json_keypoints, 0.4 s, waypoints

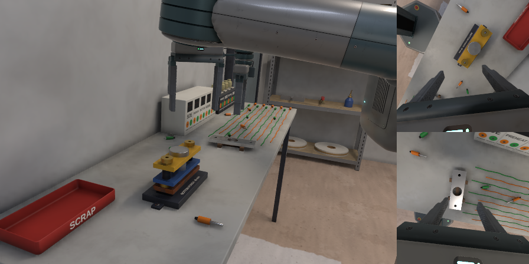R 471 -364 943, 0 0 -100, -6 -100 0, 84. L 566 -18 1014, 0 0 -100, 84 54 0, 111. Base. Camera 381 786 1194, 20 -94 -29, -97 -22 6
{"right": {"points": [471.2, -363.8, 1063.4, 473.8, -312.0, 943.3, 467.7, -415.8, 943.5]}, "left": {"points": [565.2, -18.1, 1133.7, 620.8, 17.6, 1014.0, 510.2, -52.7, 1013.4]}, "base": [0.0, 0.0, 0.000]}

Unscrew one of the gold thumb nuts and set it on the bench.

{"right": {"points": [471.4, -363.5, 1063.6, 473.9, -311.8, 943.5, 467.8, -415.5, 943.7]}, "left": {"points": [563.0, -26.4, 1131.5, 621.9, 3.4, 1011.8, 504.5, -54.9, 1011.3]}}
